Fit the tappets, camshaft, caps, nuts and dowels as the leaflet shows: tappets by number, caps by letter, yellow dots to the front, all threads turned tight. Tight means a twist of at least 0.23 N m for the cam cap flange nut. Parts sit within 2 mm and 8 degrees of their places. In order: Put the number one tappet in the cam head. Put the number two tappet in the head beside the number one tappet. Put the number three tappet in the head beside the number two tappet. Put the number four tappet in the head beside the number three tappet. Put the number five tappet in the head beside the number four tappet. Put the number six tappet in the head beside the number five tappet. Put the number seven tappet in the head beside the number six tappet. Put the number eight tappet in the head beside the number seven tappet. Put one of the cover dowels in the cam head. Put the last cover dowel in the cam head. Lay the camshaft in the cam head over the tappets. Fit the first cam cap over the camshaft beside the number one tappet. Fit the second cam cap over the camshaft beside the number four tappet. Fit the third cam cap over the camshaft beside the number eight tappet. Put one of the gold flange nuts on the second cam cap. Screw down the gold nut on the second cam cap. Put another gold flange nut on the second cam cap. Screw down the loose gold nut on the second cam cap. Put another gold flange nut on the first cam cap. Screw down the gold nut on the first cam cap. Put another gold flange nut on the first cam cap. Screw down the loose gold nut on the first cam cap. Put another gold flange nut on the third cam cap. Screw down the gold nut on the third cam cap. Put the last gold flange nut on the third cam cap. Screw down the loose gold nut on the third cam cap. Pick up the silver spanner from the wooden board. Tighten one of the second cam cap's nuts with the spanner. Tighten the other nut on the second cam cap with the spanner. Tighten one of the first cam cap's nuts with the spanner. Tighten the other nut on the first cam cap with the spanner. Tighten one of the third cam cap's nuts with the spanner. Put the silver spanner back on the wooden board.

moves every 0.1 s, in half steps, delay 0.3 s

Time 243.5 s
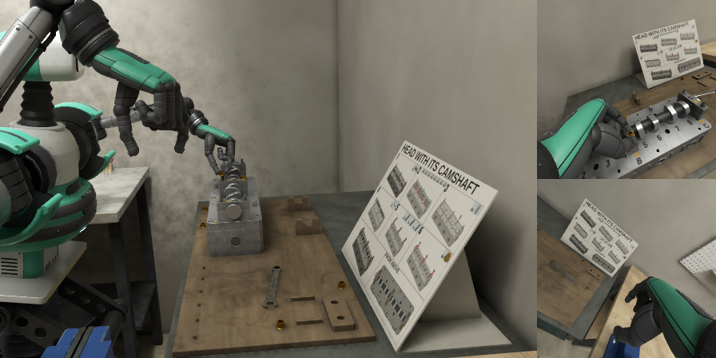C514 R461530420500600500600500507030t515516625i515578626m506544574r490540566l478539559e399544375 L466579578504590456400505501002t517466624i516442625m507455565r490458558l478459553e361553628

hold
hold
L500502500
L500504500
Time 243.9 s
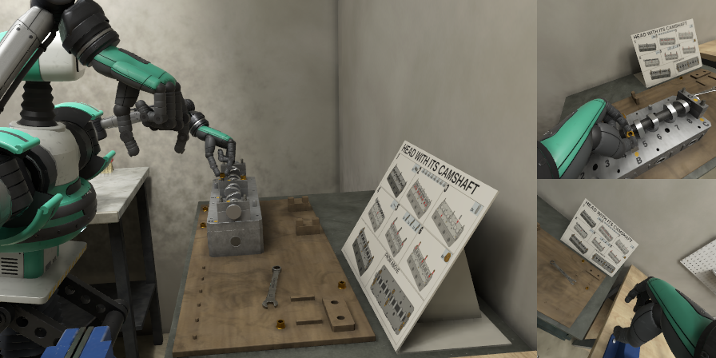C514 R461530420500600500600500507030t515516625i515578626m506544574r490540566l478539559e399544375 L466580578505590456400505500003t516466625i516442625m507455566r490458558l478459553e361553628

L500506500
L500506500500506500500
L503504500500540500500
L506502498501576502500
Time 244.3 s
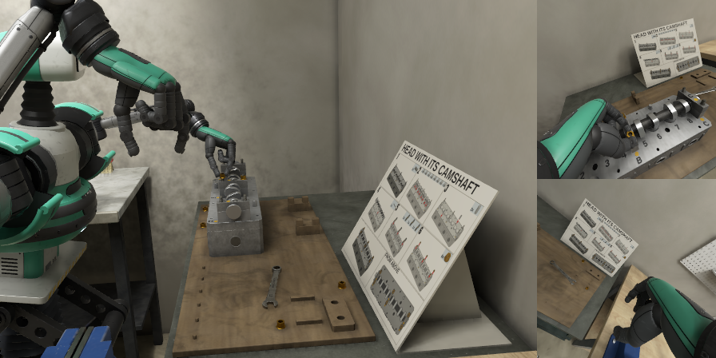C514 R461530420500600500600500507030t515516625i515578626m506544574r490540566l478539559e399544375 L466580578505590456400505500003t516466625i516442625m507455566r490458558l478459553e361553628

L509502495500600500500t501493498i501508498
L511502494500610500500t500494498
L508500491500616500500t500492498
L505500491500616500500t500491497i502510496m500500499r500500499l501500499
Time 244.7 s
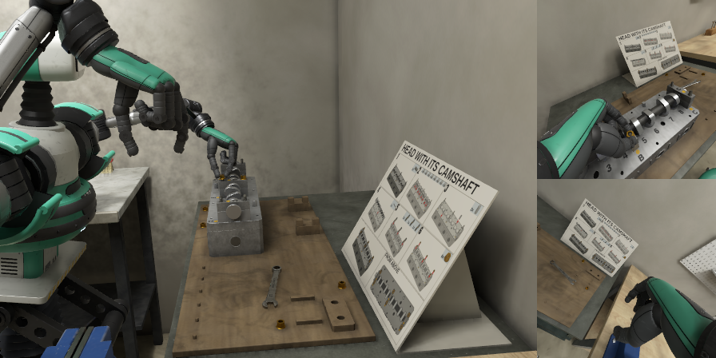C514 R461530420500600500600500507030t515516625i515578626m506544574r490540566l478539559e398544375 L466581578489590458406504533002t516466625i516442625m507455566r490458558l478459553e372551630

L504500492500586500500t500489497i502511496m500500498l501499499
L502500496500542500500t501488496i502512496r500499498
L497500500500510500500t501485495m500500498l500499499
hold
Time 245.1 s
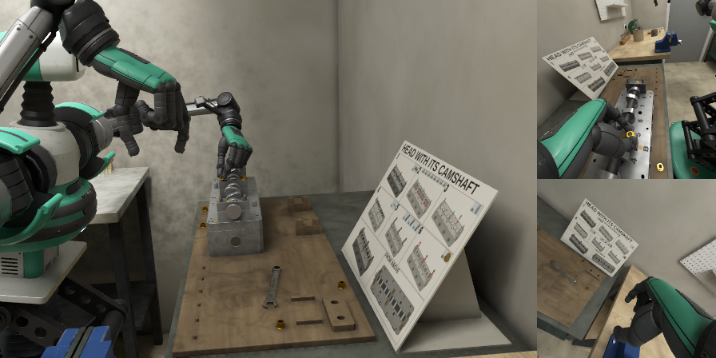C514 R461530420500600500600500507030t515516625i515578626m506544574r490540566l478539559e398544375 L467581577463590477457505590002t517466625i516443625m507455565r490458558l478459552e398548628

L498500501500498500500t500491497i501508497
L498500501505466496500t501496499i501504499
L492498503510420490500t501501500i500501500m500500501
L488496504513390485500t501501500i500499500
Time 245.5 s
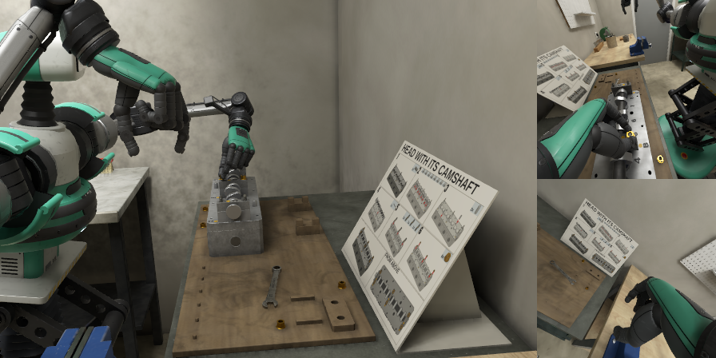C514 R461530420500600500600500507030t515516625i515578626m506544574r490540566l478539559e398544375 L467581577461590480465505594002t516466624i516443626m507455563r490457556l478458551e400548628

L487496503516382482500t501501500i500498500e357520505
L490496500517386487500t501502500i500498499e389520495
L494496499518392491500t500503500i500498499e427514491
L496496498518398497500t500502500
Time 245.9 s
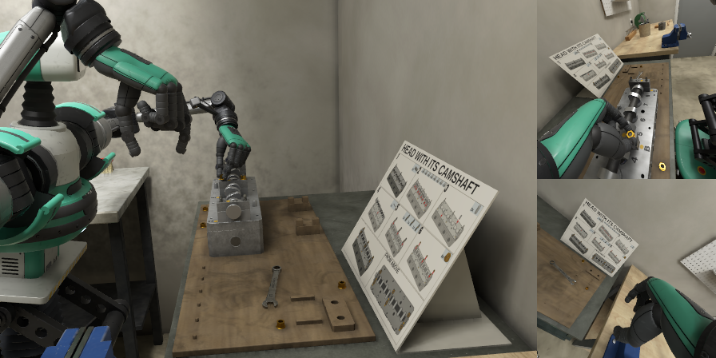C514 R461530420500600500600500507030t515516625i515578626m506544574r490540566l478539559e399544375 L466581577481594471422503562005t517468625i516441626m507455564r490457556l478458551e375551631

L496500495518400501500i499499500r500500501l500500501
L500498497516424501500t499499500i499499500m500501505r500501502l501502503
L504496499509460498500m500500504r500503504l500501503
Lt498499500i500499500m499499504r500501503l500502505
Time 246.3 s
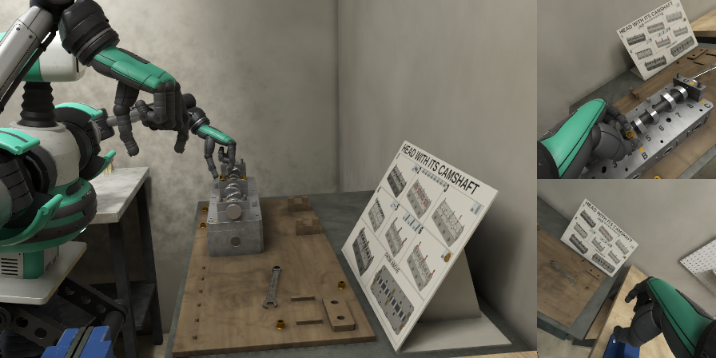C514 R461530420500600500600500507030t515516625i515578626m506544574r490540566l478539559e399544375 L465581577506598480401503485009t517471625i516438625m507455564r490457556l478458551e368551630

Lm499499504r500503504l500501503
L498500501m500500502r500502503l500500503
L498500501501502502500t500502499i500498500m500500502r500501503l500500502
L499498498508506504500t500504499i500495500m500500502
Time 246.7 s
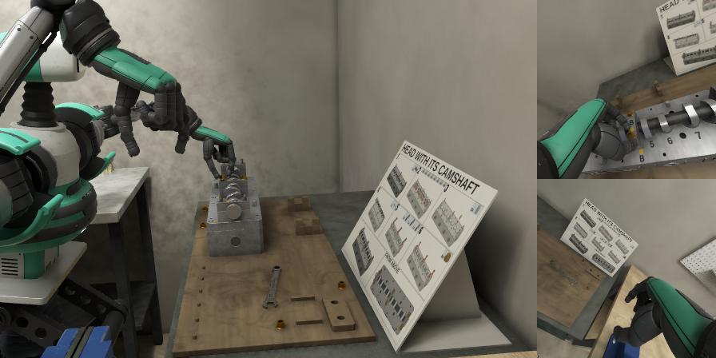C514 R461530420500600500600500507030t515516625i515578626m506544574r490540566l478539559e399544375 L466580577510598485405505468009t516470625i515437625m506455569r490459561l478460556e372550630

L499494496518512507500t500504500r500500502
L501492494523516507500r500500502l501500501
L501492494522516506500m500501501
L500496497515510503500r500499501
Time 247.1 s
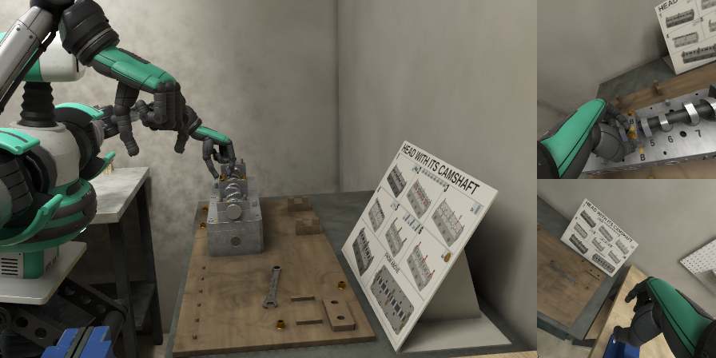C514 R461530420500600500600500507030t515516625i515578626m506544574r490540566l478539559e399544375 L466580577508599488404505471013t515473624i516434625m506455572r490461564l478460558e374550631

Lm500501501l500501501
hold
Lm500500501
hold
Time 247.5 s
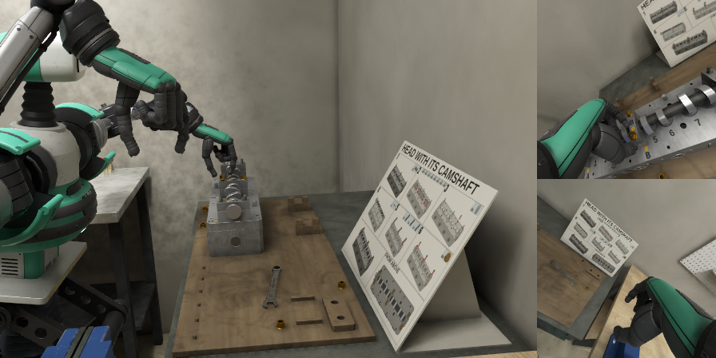C514 R461530420500600500600500507030t515516625i515578626m506544574r490540566l478539559e399544375 L466579577505600501402505480015t515474625i516432625m506456573r490460566l479460559e379549631

L500500503 B500499500
L498500507 B500497500
L499500511 B500495500
L498498514 B500492500
L498498520 B501490500
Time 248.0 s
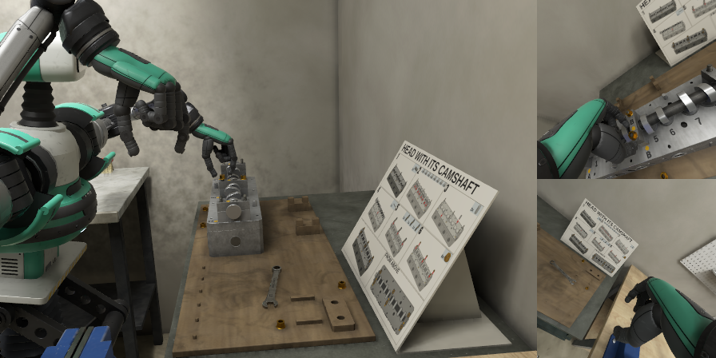C514 R461530420500600500600500507030t515516625i515578626m506544574r490540566l478539559e399544375 L466579577505600501402505480015t515474625i516432625m506456574r490460566l479461560e378549630

L497498522 B501488500
L497500525 B501487500
L496500528 B500485500
L495498532 B501484500
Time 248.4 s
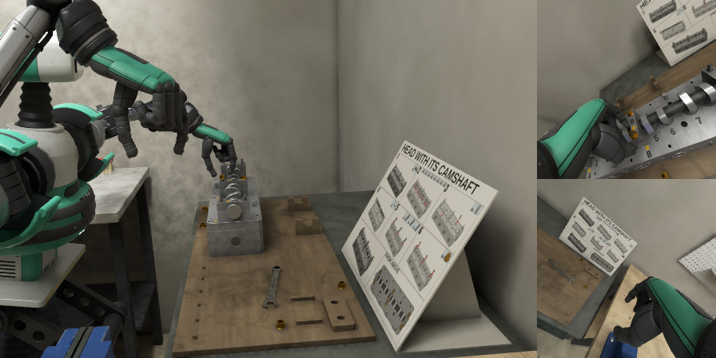C514 R461530416500600500600500507030t515516625i515578626m506544574r490540566l478539559e399544371 L466579577505600501402505480015t515474625i516432625m506456574r490460566l479461560e375550626

L495498532 B501484500
L496500534 B501483500
L497502532e478508497 B500483500
L497500532e480512498 B501484501
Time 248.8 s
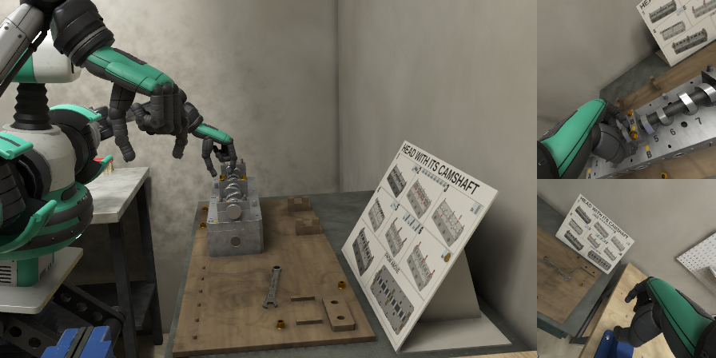C514 R462530409500600500600500507030t515516625i515578626m506544574r490540566l478539559e400544365 L466579577505600501402505480015t515474625i516432625m506456574r490460566l479461560e370550620

L495498529 B501485501
L495500529 B501485500
L498500527 B500487500
L497498522 B500489500
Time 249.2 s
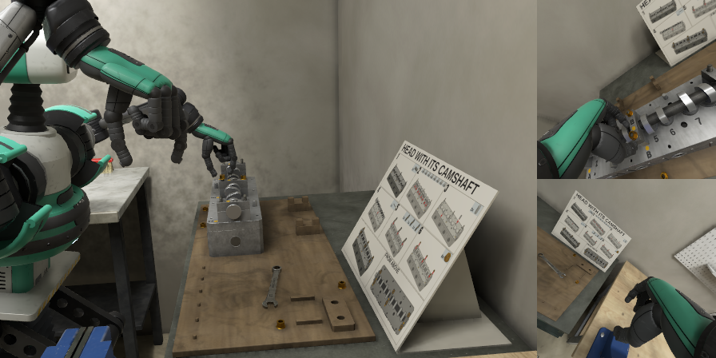C514 R463530403500600500600500507030t515516625i515578626m506544574r490540566l478539559e401544358 L466579577505600501402505480015t515474625i516432625m506456574r490460566l479461560e366552612

L496500518 B500491500
L497500515 B501493500
L500500510 B500495500
hold
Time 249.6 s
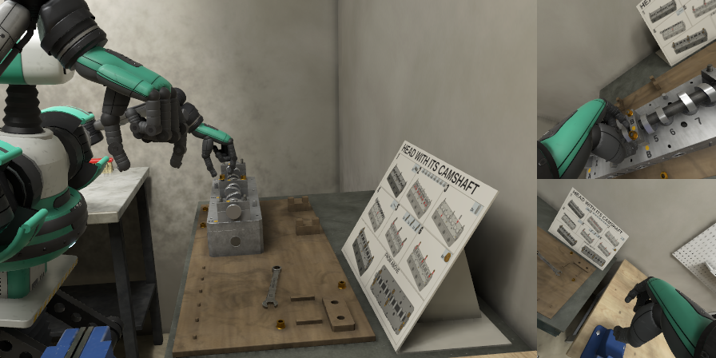C514 R463530398500600500600500507030t515516625i515578626m506544574r490540566l478539559e401544353 L465579577505600501402505480015t515474625i516432625m506456574r490460566l479461560e364553607

hold
hold
hold
L500500500
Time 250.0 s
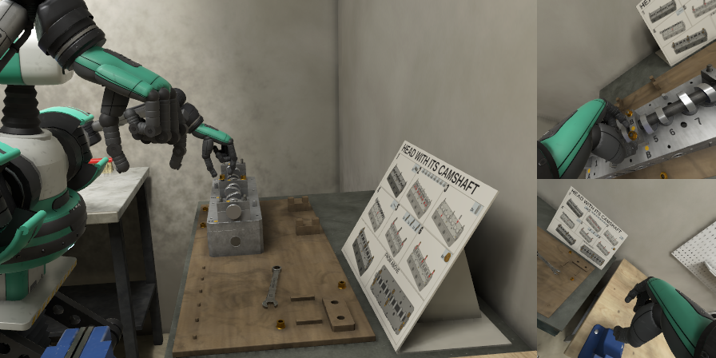C514 R463530397500600500600500507030t515516625i515578626m506544574r490540566l478539559e401544352 L466579577505600501402505480015t515474625i516432625m506456574r490460566l479461560e363553605

hold
hold
hold
L500504500500464500500t500498500i500501500
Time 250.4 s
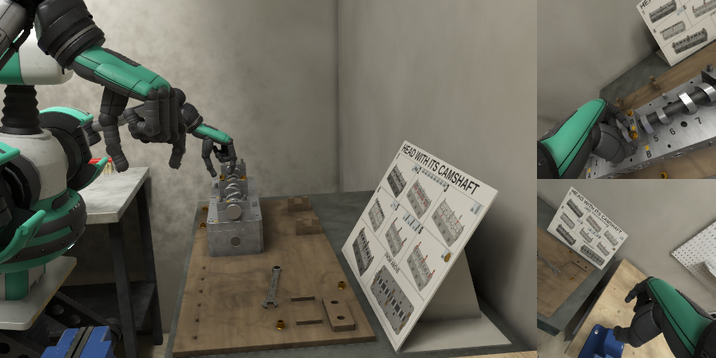C514 R463530397500600500600500507030t515516625i515578626m506544574r490540566l478539559e401544352 L466579577505600501402505480015t515474625i516432625m506456574r490460566l479461560e363553605

L500510497500428500500t500495500i500504500
L502508496502408499500
L503502498502406499500i500504500
L503498498502406499500t500496499i500503499m500500499l500500499
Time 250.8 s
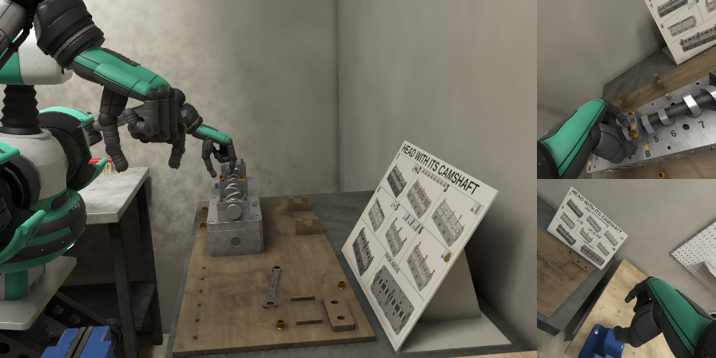C514 R463530397500600500600500507030t515516625i515578626m506544574r490540566l478539559e401544352 L465581577504600502413505451011t515471625i516434625m506456574r490460566l479461560e367551606

L502498499501410502500t500499500i500501500m500501500
L500498500501440502500t500497499i500502499
Lt500493498i500506498m500500498r500500498l501499498
Lt500502500i500500501m500499500r499500500l500500501
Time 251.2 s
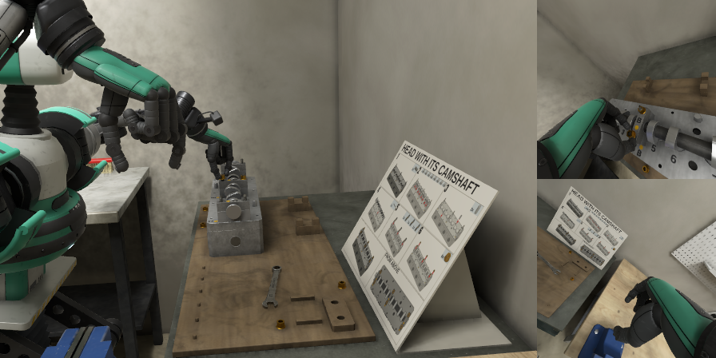C514 R463530397500600500600500507030t515516625i515578626m506544574r490540566l478539559e401544352 L466581577503600504452505412006t515468624i516437625m506456574r490460566l478461559e388549607

Lm500500501r500500501l500500501
L500500500t500499500i500499500m500500501r500500501
L500502500t501491498i501507497m500500498r500500498l500500498
L500504500t501486496i501511496m500500497r500500497l501500497
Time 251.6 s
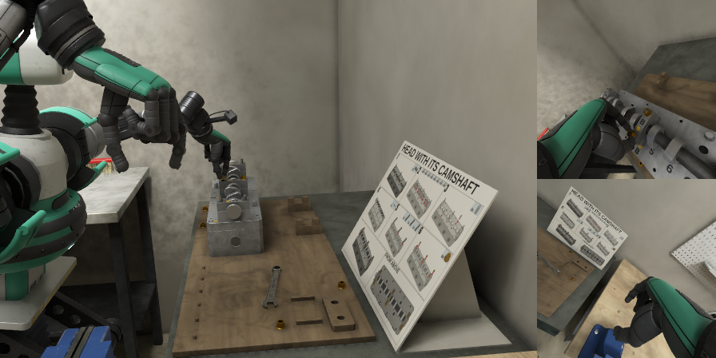C514 R463530397500600500600500507030t515516625i515578626m506544574r490540566l478539559e401544352 L465581577502600504462505408006t515468624i516438626m506456574r490460566l478461559e392548607

Lt500502501i499497501m500500501r500500501l500500501
L500502500500506500500t500498500i500501500m500500501r500500501l500500501
L500502500500542500500t501493498i501506498m500500498r500499498l500499499
L500502500500584500500t501490497i501510497r500500497l501499497
